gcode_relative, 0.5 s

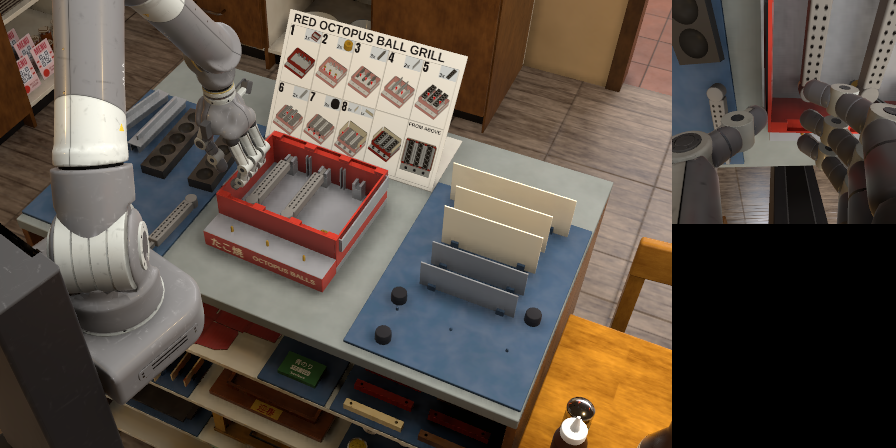R 507 214 986, 1 -4 -100, 19 -98 4, 31, tips 0 -28 176, 30 26 178, 0 26 178, -30 26 178. Base. Camera -349 -769 2146, 53 45 -72, 63 -77 -1

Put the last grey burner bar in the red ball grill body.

G91 G1 X-84.8 Y70.0 Z-24.1 A3.3 B0.5 C-0.1 S31.3
